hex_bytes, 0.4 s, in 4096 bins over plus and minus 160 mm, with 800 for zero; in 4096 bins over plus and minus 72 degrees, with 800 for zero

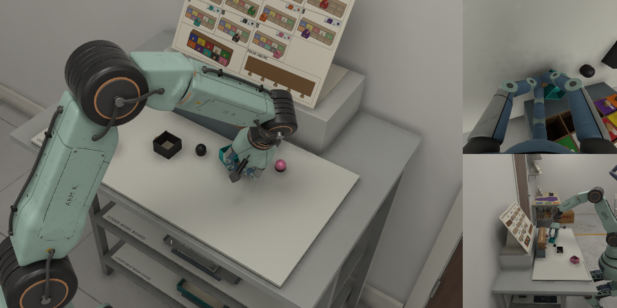R 52 901 882, -21 91 35, -48 -40 78, 5, tips 0 -5 145, 13 5 147, -12 5 147. Base. Camera 1732, 2 70 72, 100 -3 0

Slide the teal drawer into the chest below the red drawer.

8038107E3800800800FFF800800800800800800800800800800800800
